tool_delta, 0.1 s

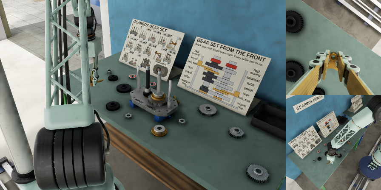R -275 704 1207, 0 100 1, -96 0 29, 21. Camera 798, 0 55 83, 100 0 0

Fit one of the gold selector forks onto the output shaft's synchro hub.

R506456468500501487490
